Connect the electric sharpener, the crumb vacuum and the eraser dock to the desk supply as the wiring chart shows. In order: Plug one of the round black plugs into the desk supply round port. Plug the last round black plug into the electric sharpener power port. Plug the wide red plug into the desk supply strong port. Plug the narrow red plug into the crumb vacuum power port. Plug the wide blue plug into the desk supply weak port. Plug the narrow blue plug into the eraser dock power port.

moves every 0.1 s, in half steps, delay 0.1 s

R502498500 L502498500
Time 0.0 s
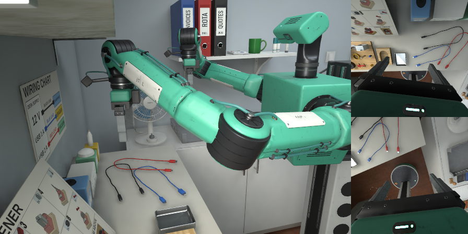C518 R511552517501600500495500600110e533538599 L464562413500600501495499600110e531547363

L512504502e502498496
L528512506e512494482
L544522510e522490470
L556528512e528484464
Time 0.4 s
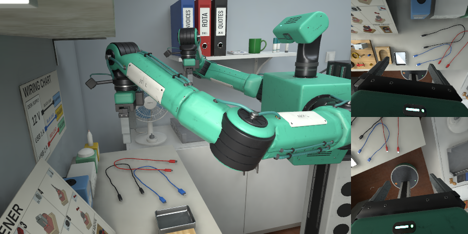C518 R511552517501600500495500600110e533538599 L468565415500600501495499600110e534545358

L552528510e526484468
L540520508e522478478
L524512506e512484490
L512502504
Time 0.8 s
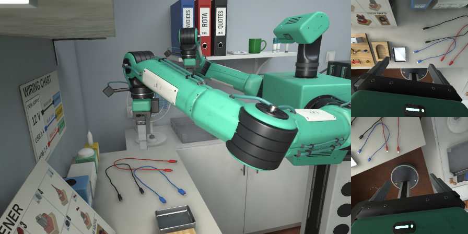C518 R511552517501600500495500600110e533538599 L477570417499600501495499600110e539541353

hold
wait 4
L504498500
hold
hold
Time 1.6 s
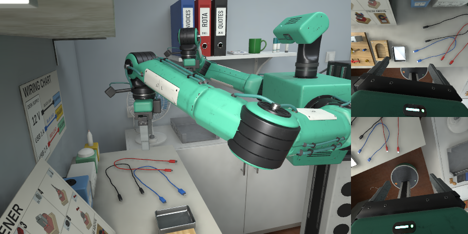C518 R511552517501600500495500600110e533538599 L477570417500600501495499600110e540541352

hold
B500503506
B499512521
B497522538
B495529550
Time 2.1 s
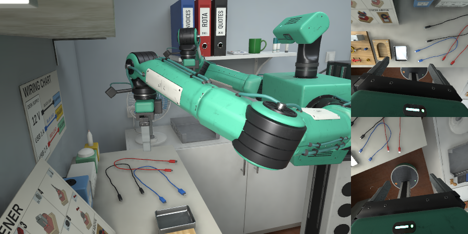C518 R509552511501600499491501600110e526538588 L480569409500600500491500600110e548541342

B495531554
L506496498 B496528549
B498519535
B499508516
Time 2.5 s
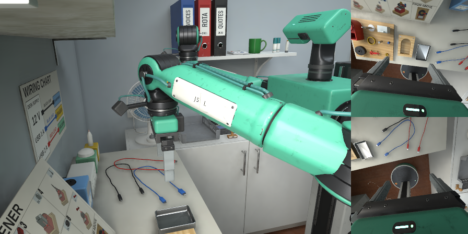C518 R510552477501600501476499597110e515538561 L496570372499600501476499597110e570541321

hold
hold
hold
hold
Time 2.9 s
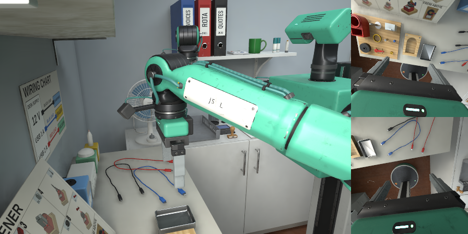C518 R509552477501600500475500597110e514538560 L497569372500600500475500597110e571541320

L504500494
hold
hold
hold
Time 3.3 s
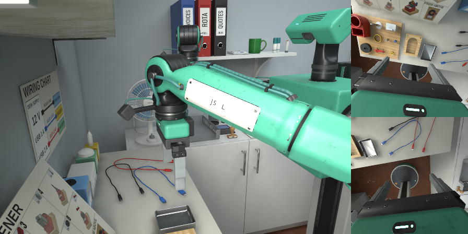C518 R510552475501600500475500597110e514538560 L497570370500600501475499597110e571541320

R504500498
R510500492496500496500
R518502486492502492500e500502502
R526504480488504486500e502502506
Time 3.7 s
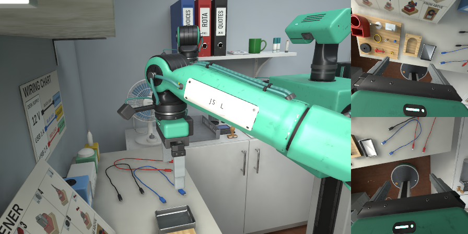C518 R511552475503600498475502597110e514538560 L497570370500600501475499597110e571541320

R534504474484506482500e504500508
R542504468482508476500e504502508
R552500462478510470500e504502508
R560494456474514464500e504506510
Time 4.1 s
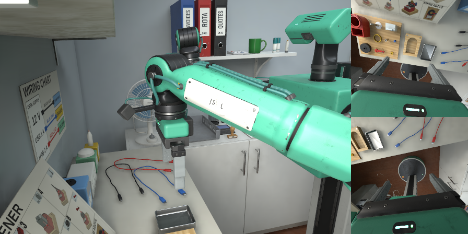C518 R518554468518597486482517597110e515538562 L497570370500600501475499597110e571541320

R564486452474518458500e506502512
R568476448474522452500e506504514
R566462446472528444500e508504516
R562450444474532438500e508506518
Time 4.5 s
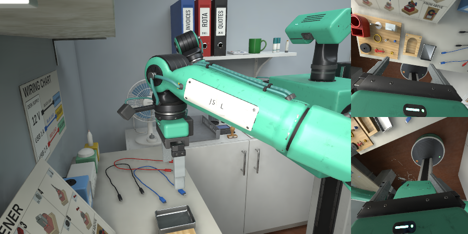C518 R532550457543582464506538592110e517538565 L497569370500600501475499597110e571541320

R554436444476536430500e510504518
R540424444478540424500e510506518
R518416446482546418500e510508518
R496412448486548412500e510508520
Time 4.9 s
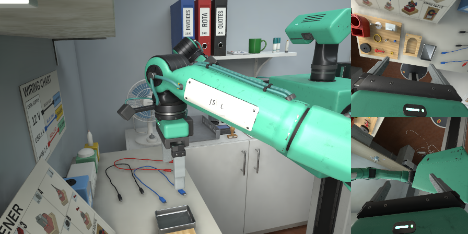C518 R541536445563545437552537577110e519538569 L497570370500600501475499597110e571541320

R470414452490550408500e510508518
R444422458494552406500e512506520
R418436468498554402500e514508524
R398458476500554400500e512510522
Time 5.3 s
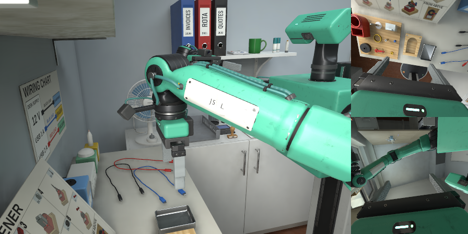C518 R532519435548501412587490548110e522538574 L497570370500600501475499597110e571541320

R382484486504554400500e512510520
R374512498508554400500e514508522
R374538508510552400500e512508518
R382564520512552402500
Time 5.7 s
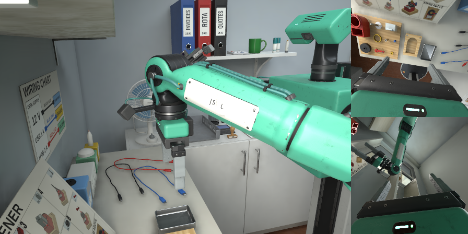C518 R506518433503485401567427513110e525539578 L497570370500600501475499597110e571541320

R394586530514550406500e512506518
R410602540514548412500e510508514
R430612546516544418500e510506514
R450614552518542422500e510504512
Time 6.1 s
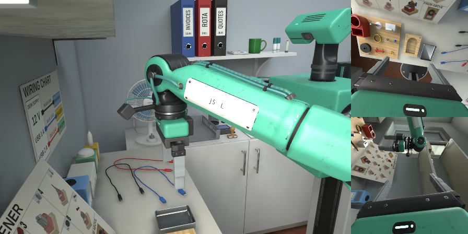C518 R484538440463507407506401490110e528541582 L497569370500600501475499597110e571541320

R470612554520538428500
R488604554518534436500
R500594552518530444500
R508584546518526452500
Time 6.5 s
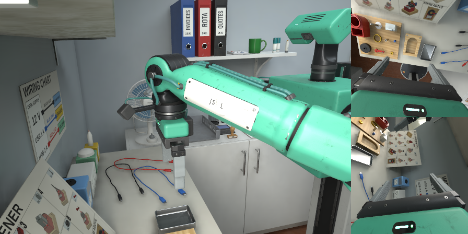C518 R478562453451541423452414484110e531542585 L497569370500600501475499597110e571541320

R514570540516522460500
R516556534512518468500
R514540528510514476500
R512526520508510482500
